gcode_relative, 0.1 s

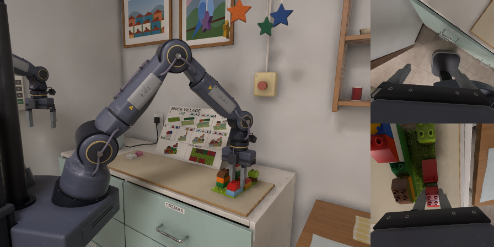R 285 -610 52, 0 0 -100, -50 -87 0, 30. L 358 260 212, 0 0 -100, 0 -100 0, 110. Base. Camera -544 -595 400, 96 21 -17, 21 -98 0

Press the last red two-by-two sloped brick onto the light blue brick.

T1 G91 G1 X0.0 Y-0.7 Z0.1 A0.0 B0.0 C0.0 S40.4
